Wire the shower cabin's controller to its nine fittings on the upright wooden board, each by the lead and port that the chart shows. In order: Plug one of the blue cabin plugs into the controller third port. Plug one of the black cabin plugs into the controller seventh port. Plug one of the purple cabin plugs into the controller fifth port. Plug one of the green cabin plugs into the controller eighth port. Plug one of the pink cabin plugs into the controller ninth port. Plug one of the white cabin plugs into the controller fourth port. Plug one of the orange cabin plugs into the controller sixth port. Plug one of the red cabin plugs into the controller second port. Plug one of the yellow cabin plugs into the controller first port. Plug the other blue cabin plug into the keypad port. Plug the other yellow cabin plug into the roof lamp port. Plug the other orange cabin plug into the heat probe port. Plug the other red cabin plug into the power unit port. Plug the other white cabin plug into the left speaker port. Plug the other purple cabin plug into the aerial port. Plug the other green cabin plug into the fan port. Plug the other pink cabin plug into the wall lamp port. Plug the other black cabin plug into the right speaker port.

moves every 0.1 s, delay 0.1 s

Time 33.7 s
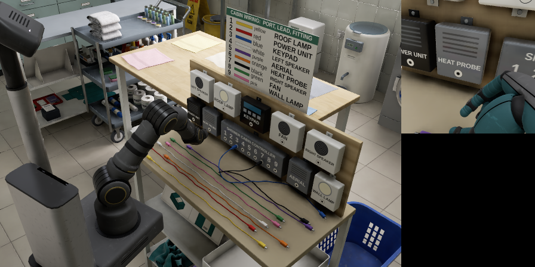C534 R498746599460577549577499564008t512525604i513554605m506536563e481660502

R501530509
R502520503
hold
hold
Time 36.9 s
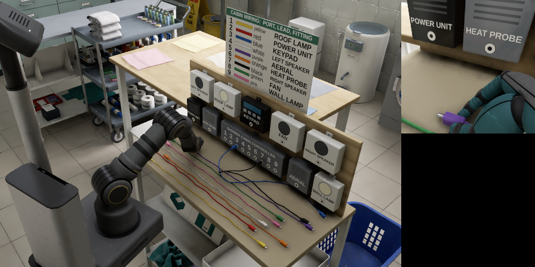C534 R493760607457577547574500567001t514528604i514548605m506536557e482669513

R498491500500501500500t500510497m500500497
R494481500500503500500
R487467499500510500500
R483460496500518500500t500506499i500495499m500501499
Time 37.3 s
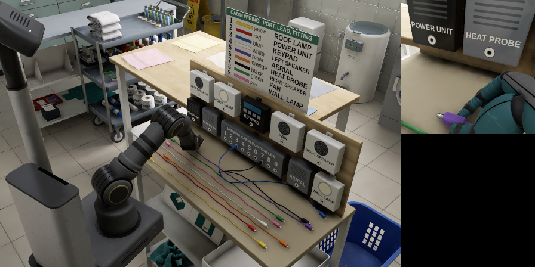C534 R492756607459577549576500565001t513529604i514548605m506536554e478665513

R491457490500527500500t500505499i500496499
R506459483500533500500t500506498i500494498m500501500
R526464476501536500500t500507498i501492497
R541471471501538500500t501508497i502491497
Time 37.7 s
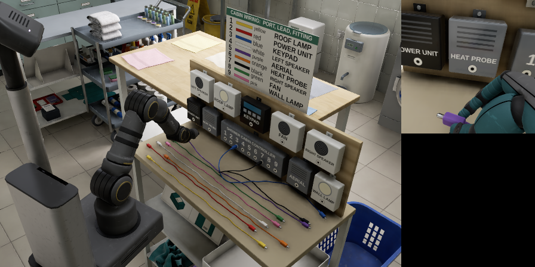C534 R491745604473577558591501542002t513529604i513549605m506537553e462654515

R550479466500538499500t501510497i502490497
R553486463500538499500t501511496i502489496m500500499
R553493460499538499500
R553498458500538499500
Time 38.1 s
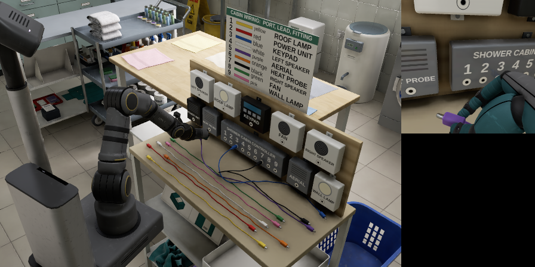C534 R507739594498577564600501502001t513529604i514548605m506538553e446651517

R552502456500538499500e436560554
R552504456501537498500
R552506455501537498500
R552509457501537498500
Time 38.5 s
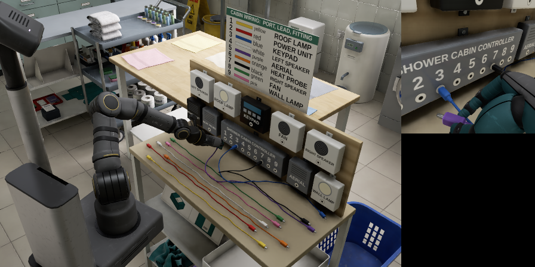C534 R525740580523577559592501462001t513529604i514548605m506537553e428665530

R551512468500534498500
R548514481499530499500
R539513495499522499500
R529511503499515499500
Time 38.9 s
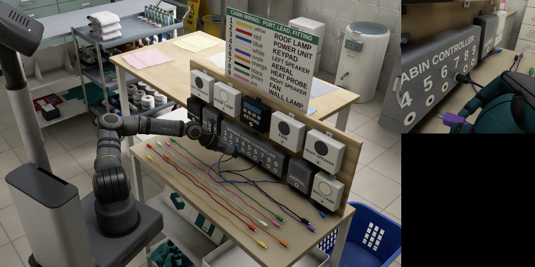C534 R542744571544577547573501431001t513529604i514548605m506537553e426693542

R517507504
R508503503
hold
Rt502507498i501493498
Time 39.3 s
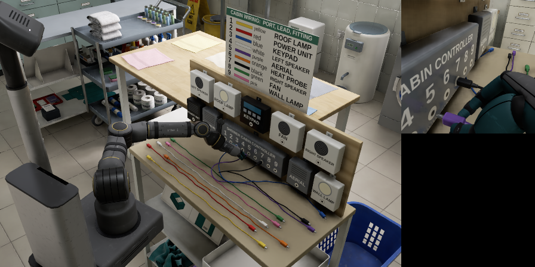C534 R548746572549577542565499424001t513529604i514548605m506537553e433703544

Rt501504499i500496499m500500501
Rm500500502
hold
R502500500m499500502
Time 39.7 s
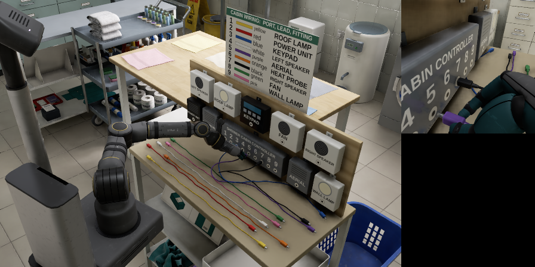C534 R548746572549577542566499425002t514528604i513549606m506537554e433703544

R503500501
R505500502
R505500503
R506500503
R505500503
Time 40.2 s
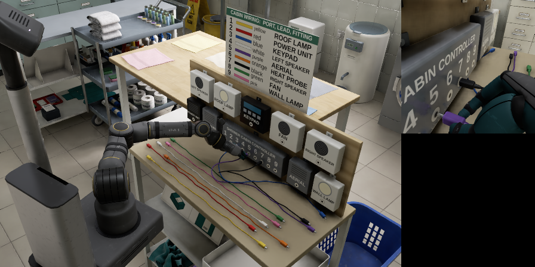C534 R549746573549577542566499424002t514528604i513549606m505537555e434703544

R504500503
Rt501505499i501494498
Rt501507498i501493497
Rt502508498i502491497m500500499
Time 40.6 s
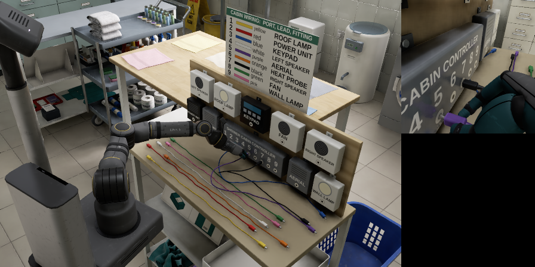C534 R549746573549577542566499424002t513528604i513549606m505537555e435704544

Rt502509498m500500498
Rt503510497i502490497
R502501501501501500500t503516494i503484493
R503501502501504500500t504525488i504474486
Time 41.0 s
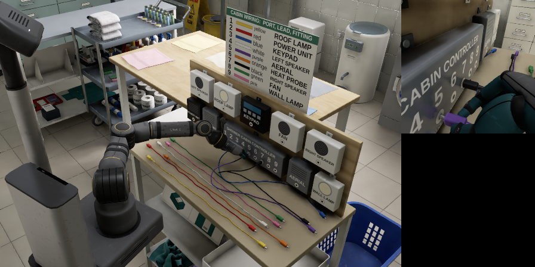C534 R550746573549577542566499424001t513529604i514549605m505537554e435704544

R504501504500506500500t505528486i505471483
R504501505500507500500t505528486i503471483
hold
R503501504500503500500t508528486
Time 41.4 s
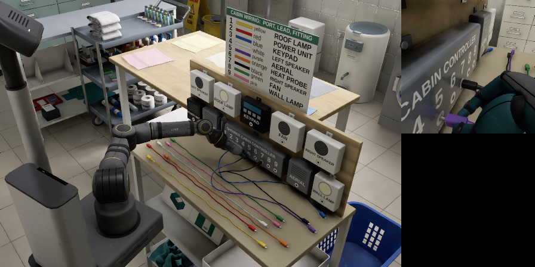C534 R550746574551577539561500420000t511530604i514548605m505537553e437706544

hold
hold
hold
R504501503500501500500
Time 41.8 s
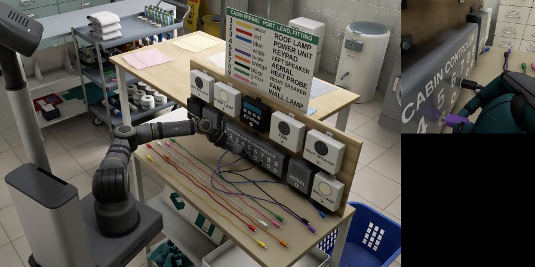C534 R550746574552577538559500419000t511530604i514548605m505537553e437707544

R505501505500503500500
R506501507500504500500
R507501508501505500500
R507502508501504500500
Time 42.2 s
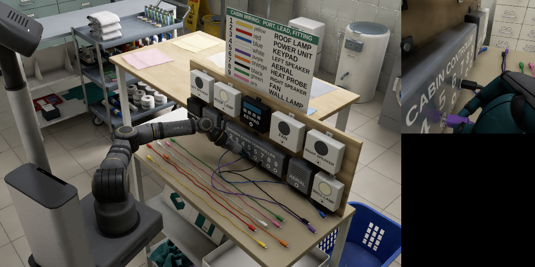C534 R551746575553577536556500417000t510531603i513548605m505537553e439708544

R507502508t510528486
R505502505500501500500
R505501505
Rt511528485i506472484
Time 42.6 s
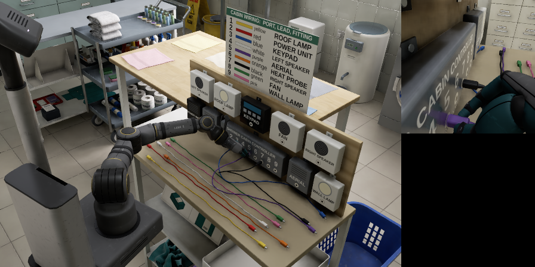C534 R551746575554577534553500415000t510531603i513548605m505537553e441708544

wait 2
R502500501t506515495i503484494
R499500498t500499500i500499500
R499500498t500499500i500501500
R499500498500500500500t500498500
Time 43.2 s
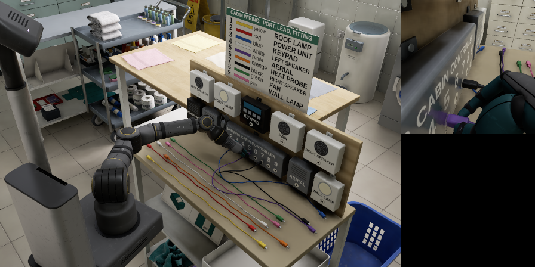C534 R551746575554577534554500416000t510530603i514550606m505537553e440708544

Rt500498500i499501499
R500500499t500498500i499502500
Rt500497500i499503500
Rt500498500i500502500
R497496498t501498500m500499502
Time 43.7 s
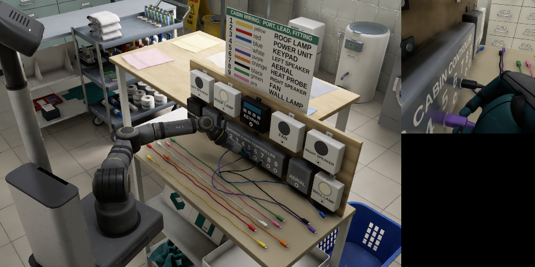C534 R551746575554577534554500416005t510527604i513552605m505537553e440708544

R491489494t502499501m500500504
R481483495500495500500m500500503
R469479500500487500500t502499501m500500506e461481499
R460481507500478500500e451472495
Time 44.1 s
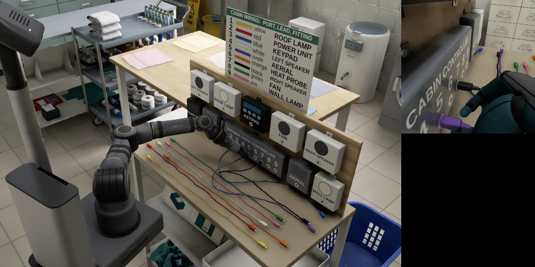C534 R548744574554576535554500416008t511525604i513554605m505537556e436706544

R454484514500471500500m500500504e450461490
R452488519500466500500e456447484
R452490522500464500500m500500502
R454492523499464500500
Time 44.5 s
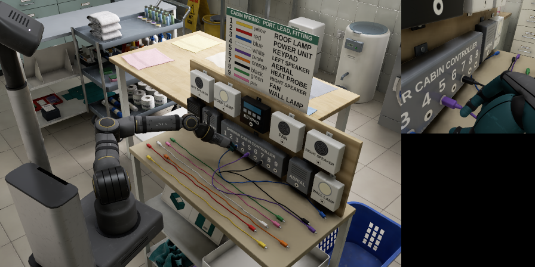C534 R534738578542576549576500435008t512524605i513554605m505537561e421695541

R457494523499466500500
R460498521499468501500
R460500522499469501500
R459497526500468500500
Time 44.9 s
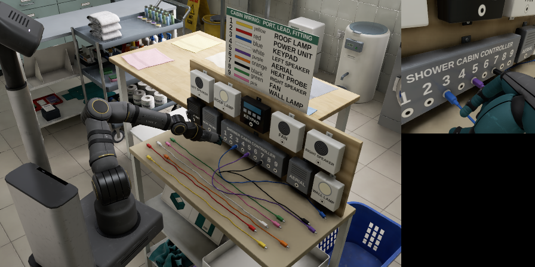C534 R519737585520577561595500468008t512524605i513554605m505536562e421668531

R456494533501466499500
R454495538502463499500
R452501541501462500500
R451507542501461501500
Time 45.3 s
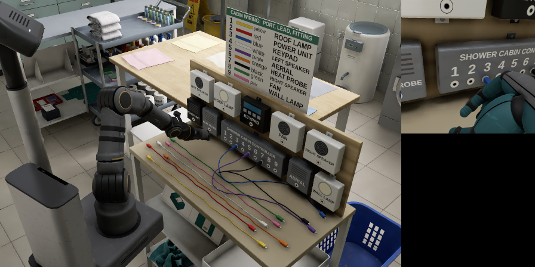C534 R504737593498577564600500504008t512524605i513554605m505536562e442650516

R451512543500461501500
R451516543500462502500
R460523539501467501500
R471532532501474502500
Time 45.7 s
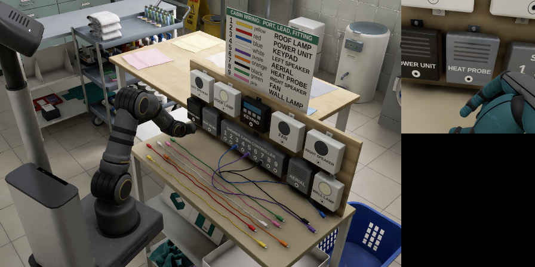C534 R484741608469577555587499549008t512524605i513554605m505536562e460653514

R486536522501483501500
R496534513500491502500
R502525506
hold
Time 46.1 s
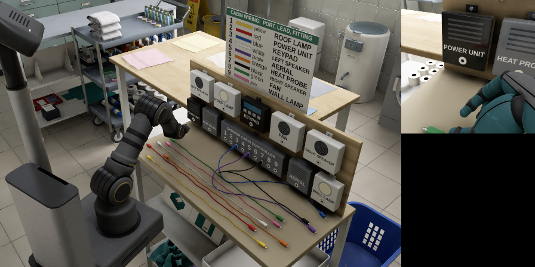C534 R478750615459577549576499565008t512524605i513554605m505536562e468661518

hold
R501502499500500500500
hold
hold
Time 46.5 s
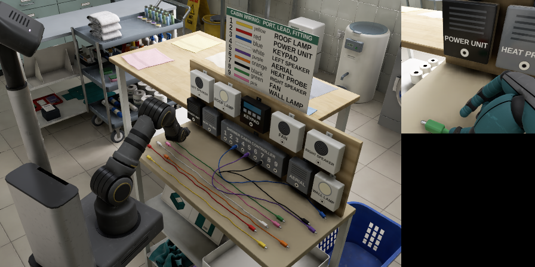C534 R478753615458576549576500565008t512524605i513554605m505536562e470663520

R496505504
R492510509
R489516513
R489518513
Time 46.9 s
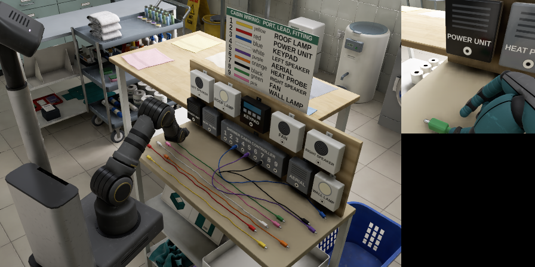C534 R477755617458576549576500565008t512524605i513554605m505536562e470664521

R492516510
R494512507
hold
hold
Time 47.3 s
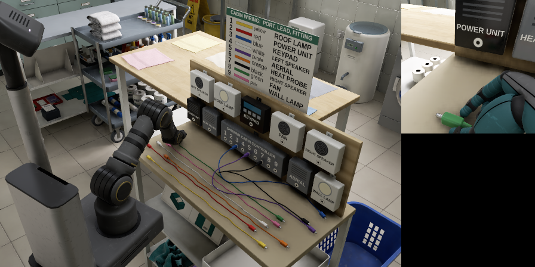C534 R474760620458576549576500565008t513524605i513554605m505536562e468668526

hold
Rt499503500i500497500
Rt499505500i500495500
Rt499505500
Rt499506500i501495500
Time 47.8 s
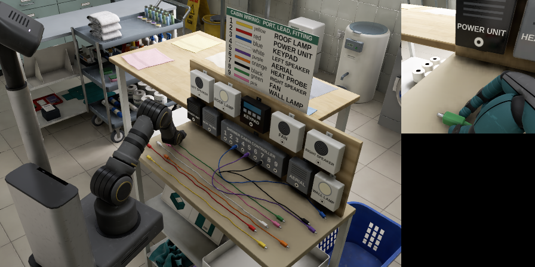C534 R473760620458576549576500565004t514527605i513550606m505536562e468669526

Rt499503500
Rt499505498i501495498
Rt499509497i501491497m500500498
Rt499512496i501489496m500500497
hold
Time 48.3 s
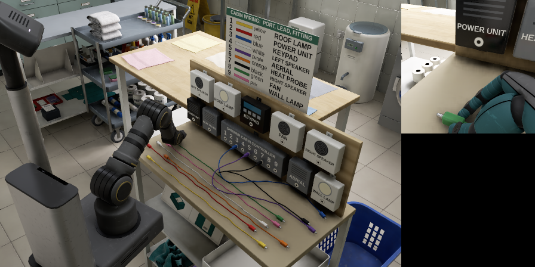C534 R473760620458576549576500565002t514528605i513549605m505537561e467669526

Rt500513496m500500497
Rm500500497
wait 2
R501490498500503500500i502489496m500500497
R503479495500507500500
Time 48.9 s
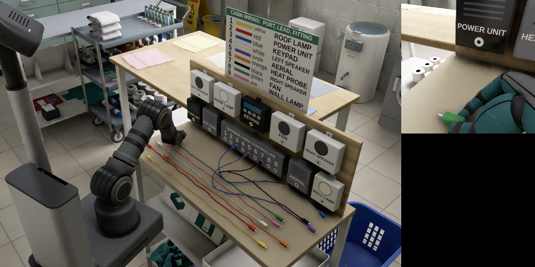C534 R473760620458576549576500565001t514529605i513548605m505537557e467669526

R513466486500515500500t500511496i502490496
R526459475500523500500t500507498i501494498m500500498
R540456464499531500500m500501499
R550456456500536500500t500508498i501493498
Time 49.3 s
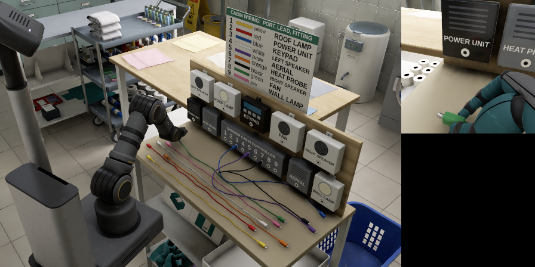C534 R478750616467576555586500552001t514529605i514549605m505537554e457658522

R557458451500539500500t500509497i501491497
R561463447500539500500t500510497i501490497e442487496
R562470445500538500500t501511496i502489496m500500499e443499505
R563477443500536499500t500512496i502488496
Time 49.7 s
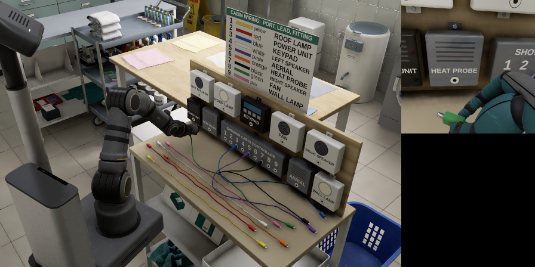C534 R495739603488577563598501518002t514529605i513549605m505538554e445652518

R562486442501533499500
R562495440500531499500
R562505439500528499500t501512496
R562511438500527499500
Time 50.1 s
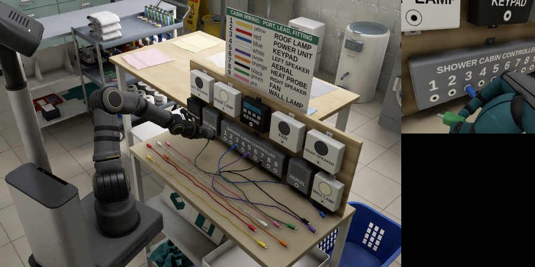C534 R518734583514577563597501477001t514529605i513549606m505538553e431657524

R561515437500525499500
R561516436500525499500t501510497i502490496
R560516437499525500500t501511496i502489496
R560516440499524500500t501512496i502488496
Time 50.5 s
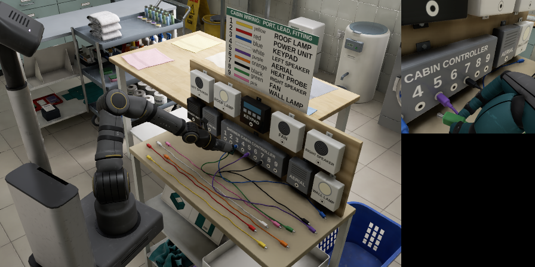C534 R539739564532576556587501451001t514529605i513549605m505538553e439664531

R558516453500523500500
R555515469500521499500
R545514488500517499500
R532511502499512500500
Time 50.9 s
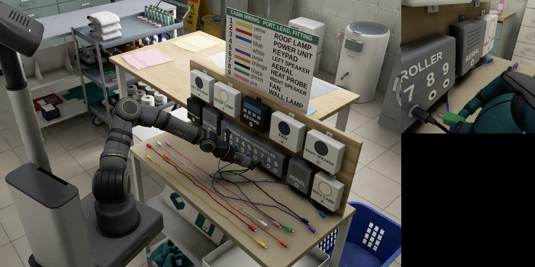C534 R557743551543576548574501432001t514529604i513549606m505538553e444677539

R518507506500507500500
hold
R503501501
R501500500t500508498i501491497
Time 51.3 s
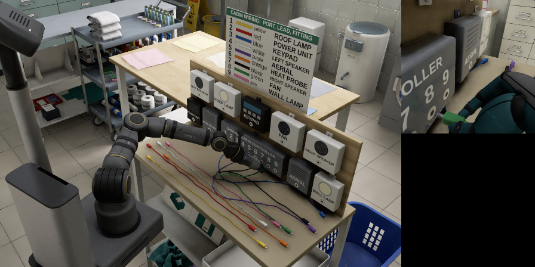C534 R565746551548577543566501425001t514529604i513549606m505538553e448692543

Rt500505499i501494498
Rm500500501
Rt500506498m500500502
R501500502
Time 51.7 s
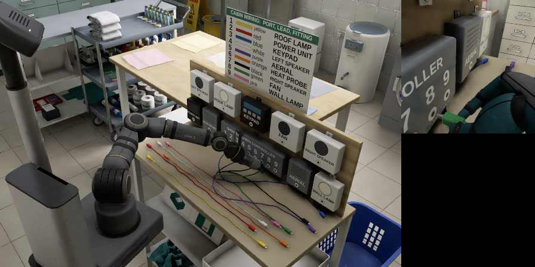C534 R565746551548576543566500425002t514528605i513549606m505538553e448693543

R502500503
R504500504
R505500504
R505500504
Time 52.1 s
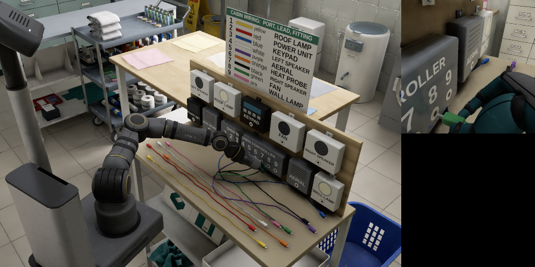C534 R566746552548577543566500425002t514529605i513549606m505538555e448693543

R504499503
Rm500499501
Rt501507498i501493498
R502500501t501508498i501492497m500500499
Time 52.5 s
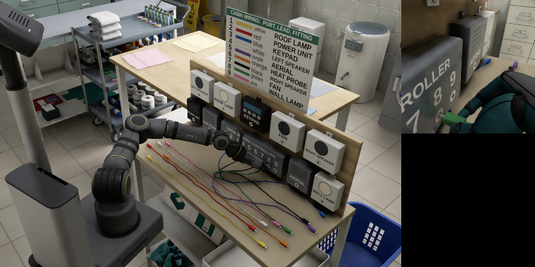C534 R567746553548577542566500425002t513529605i513549606m505537555e449694543

Rt502509498i502490497
Rt502511497i502489496
Rt502515495i502486494
R503501502500503500500t503524489i504477488
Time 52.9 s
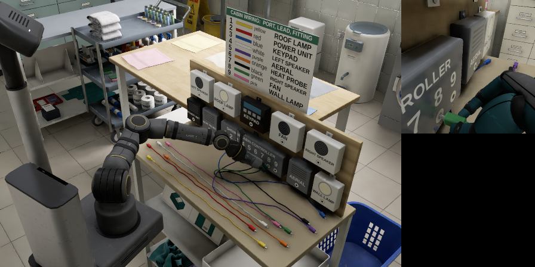C534 R567746553548577542566500425001t513529605i513549606m505537554e449694543

R504501503500506500500t504531484i506471483
R504501504500507500500m500500499
R504501505500506500500i506471483
R504501504500504499500t506530485
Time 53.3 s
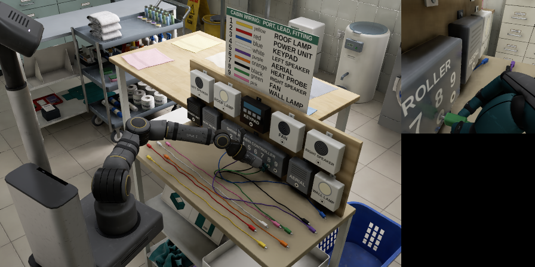C534 R567746553550577540562500422000t512531604i514548605m505537554e450698543

hold
R503501503
R503501503500500500500
hold
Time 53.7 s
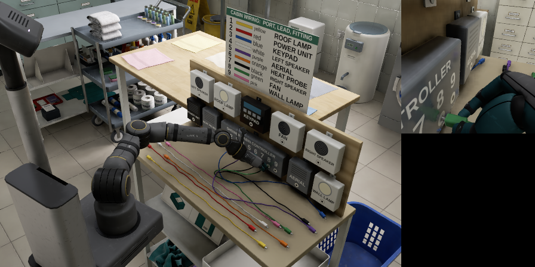C534 R568746554552576538559500419000t511531604i513548605m505537553e450700543

hold
Rt508530484
hold
R504502504500502500500
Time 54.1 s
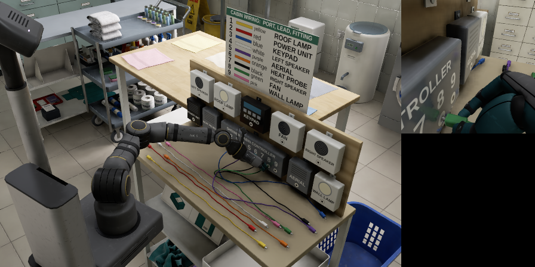C534 R568746554552577538559500419000t511531604i513548605m505537553e450700543

R505502506500503500500
R506501508500505500500
R507501508501504500500
R507501508501504500500t510529485i507471484
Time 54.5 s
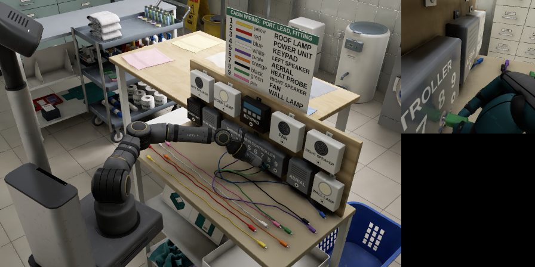C534 R568746554553577535556500417000t510531604i513549605m505537553e451703543

R507502507
hold
hold
hold
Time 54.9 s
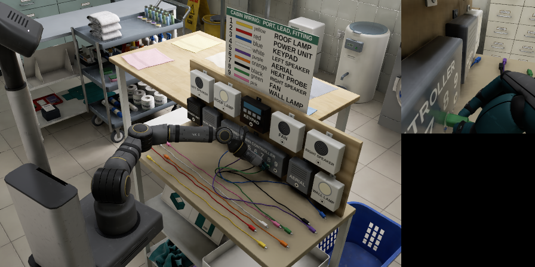C534 R569746555554577534553500415000t511531604i513549605m505537553e452704543

R502500502t509522490i505476489
R499500499t503508497i501491497
R499500498t500499500i500501500
Rt500499500
Rt500498500i500501500
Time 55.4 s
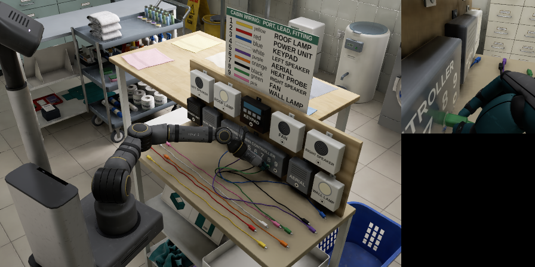C534 R568746555554577535554500416002t511530604i513551606m505537553e451703543

Rt500498500i500502500
Rt500497500i500504500
Rt500497500
Rt501497500i500501500m500500502
R496496498m500498504
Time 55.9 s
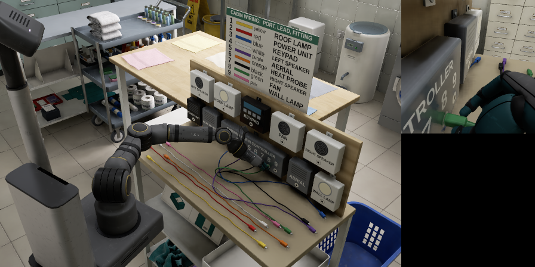C534 R568746555554577535554500416007t510526604i513554606m505537553e451703543

R490488495500499500500t502499500m500499506
R478482497500495500500m500500503e475481503
R465479504500487500500m500500502e462467502
R453482515500477500500m500500502e454452497
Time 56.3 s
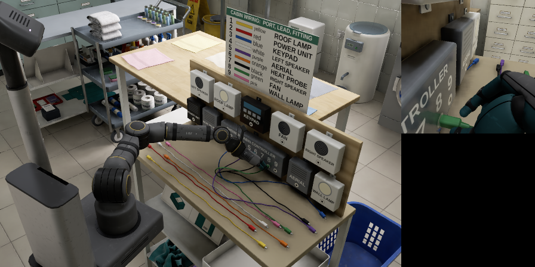C534 R564743554553576536556500417008t512525604i513554606m505536558e444698544

R444485526499469500500e456428485
R443490530499466500500m500500502e471413471
R446493531499467501500m500500502e493404455
R451496528499470501500e519405438
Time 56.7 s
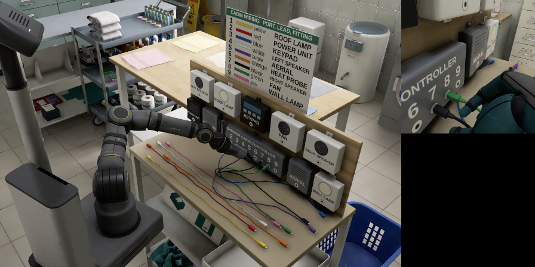C534 R546738562539576552580500440007t512525604i513554606m506536560e434673537

R450496531499469501500m500500502e537414426
R445492536500465500500m500501501
R439489544501461499500
R435490548502459499500
